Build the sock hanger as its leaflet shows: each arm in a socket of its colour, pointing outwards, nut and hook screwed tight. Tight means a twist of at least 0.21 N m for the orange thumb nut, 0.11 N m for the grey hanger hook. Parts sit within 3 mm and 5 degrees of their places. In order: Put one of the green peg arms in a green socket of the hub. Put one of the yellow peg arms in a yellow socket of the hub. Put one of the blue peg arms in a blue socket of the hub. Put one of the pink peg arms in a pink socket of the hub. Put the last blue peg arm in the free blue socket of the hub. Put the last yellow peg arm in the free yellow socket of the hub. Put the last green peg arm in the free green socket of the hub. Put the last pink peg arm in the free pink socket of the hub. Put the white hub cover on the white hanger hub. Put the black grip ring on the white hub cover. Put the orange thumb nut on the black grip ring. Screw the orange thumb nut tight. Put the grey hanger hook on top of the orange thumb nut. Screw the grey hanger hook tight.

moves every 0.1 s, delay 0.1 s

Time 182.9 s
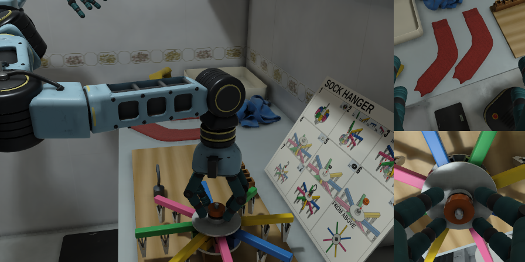C524 R508603392500600500600500493028t518478631i519522631m481522631r481478631e434546370 L418533564568573497485509402112t519566631i519434631m481434631r481566631e332542599

hold
R499499500
hold
hold
R499499500500500500500t500506499i500496500m500496500r500504500
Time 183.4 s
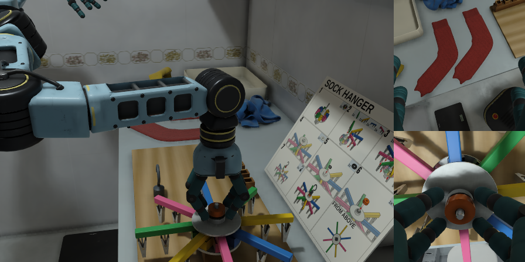C524 R508603392500600500600500505028t518478631i519522631m481522631r481478631e434546370 L418533564568573497485509402112t519566631i519434631m481434631r481566631e332542599

Rr500505500
Rt500505500i500496500m500496500
Rt500504500i500496500m500496500r500505500
Rt500504500i500496500m500496500r500505500
Rt500505500i500496500m500496500r500505500
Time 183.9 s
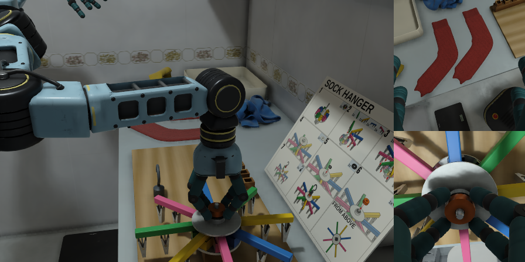C524 R508603392500600500600500505015t518485631i519517631m481517631r481484631e434546370 L418533564568573497485509402112t519566631i519434631m481434631r481566631e332542599

Rt500504500i500496500m500496500r500505500
Rt500499500i500496500m500496500r500505500
Rt500499500i500501500m500496500
Rt500501500i500499500m500500501r500501500
R499500500500502500500t500507498i500492497m500494498r500508497
R499500500500521500500t500511496i500485494m500487494r500514493
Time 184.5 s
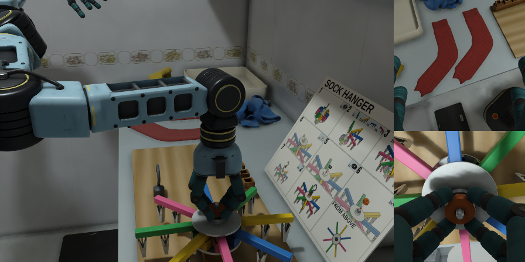C524 R508603392500600500600500505011t518487631i519515631m481513631r481488631e434546370 L418533564568573497485509402112t519566631i519434631m481434631r481566631e332542599

R499500500500545500500e502503501
R500500500500564500500r500511495
R500499500500573500500t500509496i500486494m500487494r500512495e501504501
R499499500500576500500t500510496i500484493m500486494r500513494
R499499500500577500500t500511495i500482492m500484493r500515493e501503501
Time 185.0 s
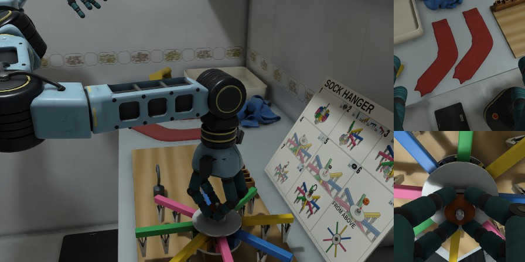C524 R508603392500600500573500432006t519489630i519512630m481510630r481492630e435547370 L418533564568573497485509402112t519566631i519434631m481434631r481566631e332542599

R499499500500578500500
R499499500500578500500m500486493r500515492e500504501
R499499500499578500500
R499499500499578500500e501504501
R499499500499578499500
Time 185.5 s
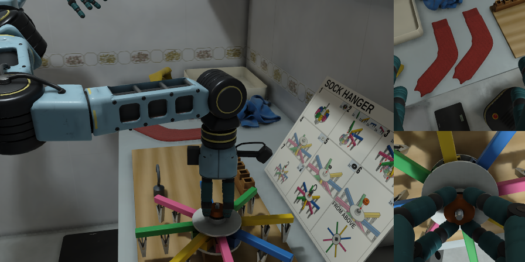C524 R508604392499600500475500403005t519490630i519511630m481509630r481492630e435548370 L418533564568573497485509402112t519566631i519434631m481434631r481566631e332542599

R499499500500578499500e499503500
R499499500500578499500e500505501
R499499500500578500500
R499499500500578500500
R498499500500578500500e501503501
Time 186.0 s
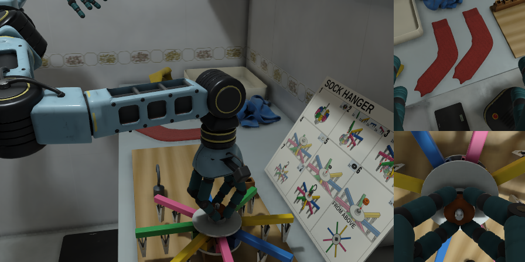C524 R508604392500600500403500477005t519490630i519511630m481509629r481492629e434549370 L418533564568573497485509402112t519566631i519434631m481434631r481566631e332542599

R498499500500578500500
R498499500500578500500e500505501
R499499500500578500500
R499499500500578500500e502506502
R499499500500578500500
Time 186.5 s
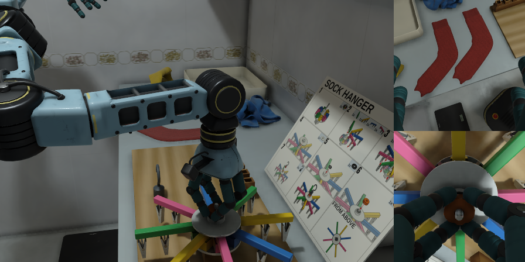C524 R508604392500600500434500575005t520490630i519511630m481509629r481492629e434550371 L418533564568573497485509402112t519566631i519434631m481434631r481566631e332542599

R499499500500578500500e501506502
R499499500500578500500
R499499500500578500500e499505501
R499499500500578500500
R499499500500575500500e499505501
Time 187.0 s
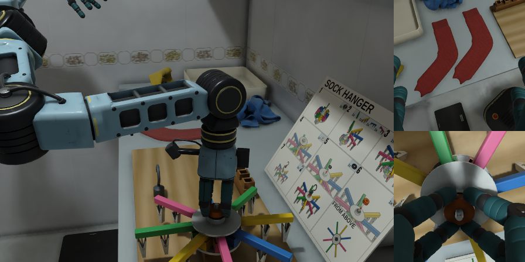C524 R508604392500600500536500593005t520490630i519511630m481509629r481492629e434552371 L418533564568573497485509402112t519566631i519434631m481434631r481566631e332542599

R499499500500556500500
R499499500500533499500
hold
hold
hold
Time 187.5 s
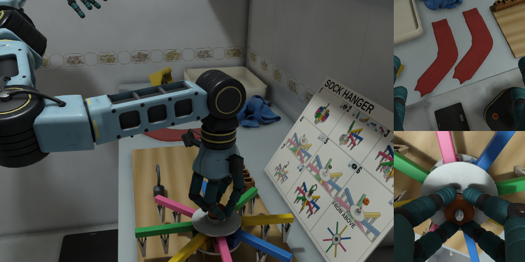C524 R508604392500600500576500565005t520490630i519511630m481509629r481492629e434553371 L418533564568573497485509402112t519566631i519434631m481434631r481566631e332542599

hold
R498499500500500500500
Rt499509496i500485493m500488494r500513494
Rt499501499i500494497m500497498r500503498
Rt499492501i500506500m500508501r500491501
Rt499489501i500510501m500513502r500486502
R499499500t499489501i500511501m500514502r500486502
Rm500509501r500488501
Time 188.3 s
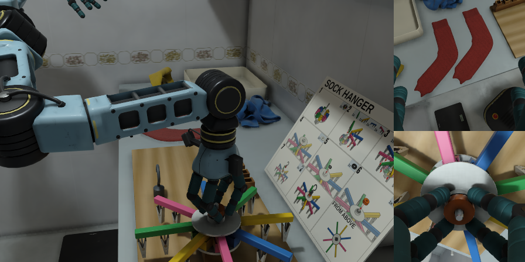C524 R508604392500600500576500565023t518480631i519519631m481519631r481482631e434553371 L418533564568573497485509402112t519566631i519434631m481434631r481566631e332542599

Rt500498500i500503500m500504500r500495500
Rm500501500r500499500
R499499500500489500500m500499500r500501500
R499499500500467500500e501499500
R499499500500445500500r500501500
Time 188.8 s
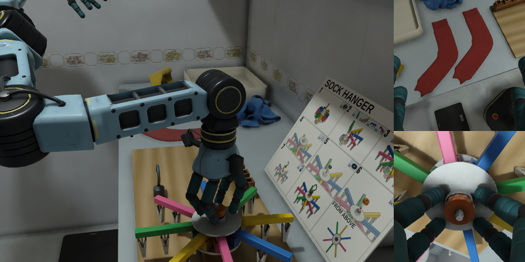C524 R508604392500600500568500573028t518478631i519522631m481522631r481477631e434553371 L418533564568573497485509402112t519566631i519434631m481434631r481566631e332542599

R499499500500431500500e500496499
R499499500500425500500
R499499500500423500500e499497499
R499499500500422500500
R499499500500422500500e501498500
